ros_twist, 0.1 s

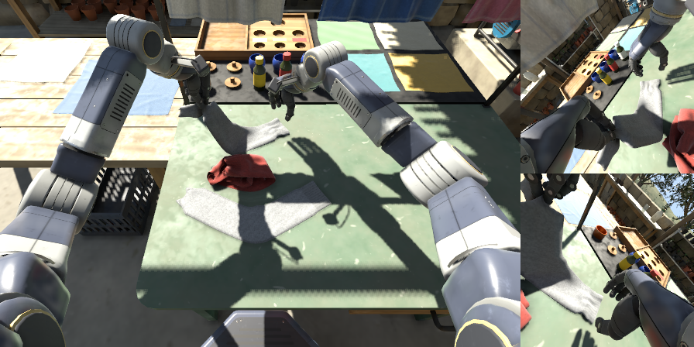R 681 -61 897, 0 0 -100, 87 50 0, 46, tips 14 16 124, 22 77 125, 3 77 126, -12 77 122, -28 80 110. L 637 148 967, -1 0 -100, -91 40 0, 0, tips 15 -38 125, 21 -52 126, 4 -51 125, -12 -47 122, -28 -49 109. Base. Head 0 55. Camera 107 0 1401, 57 0 -82, 0 -100 0

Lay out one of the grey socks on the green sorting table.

right_twist: {linear: {x: 0.019, y: 0.054, z: -0.098}, angular: {x: 0.00, y: 0.00, z: 0.00}}
right_gripper: {position: 0.046}
right_thumb: {thumb_x: 0.000, thumb_y: 0.000, thumb_z: 0.000}
right_index: {index_x: 0.000, index_y: 0.000, index_z: 0.000}
right_middle: {middle_x: 0.000, middle_y: 0.000, middle_z: 0.000}
right_ring: {ring_x: 0.000, ring_y: 0.000, ring_z: 0.000}
right_little: {little_x: 0.000, little_y: 0.000, little_z: 0.000}
left_twist: {linear: {x: 0.000, y: 0.000, z: 0.000}, angular: {x: 0.00, y: 0.00, z: 0.00}}
left_gripper: {position: 0.000}
left_thumb: {thumb_x: 0.000, thumb_y: 0.000, thumb_z: 0.000}
left_index: {index_x: 0.000, index_y: 0.000, index_z: 0.000}
left_middle: {middle_x: 0.000, middle_y: 0.000, middle_z: 0.000}
left_ring: {ring_x: 0.000, ring_y: 0.000, ring_z: 0.000}
left_little: {little_x: 0.000, little_y: 0.000, little_z: 0.000}
cmd_vel: {linear: {x: 0.000, y: 0.000}, angular: {z: 0.00}}
head: {pan: 0.00, tilt: 0.00}
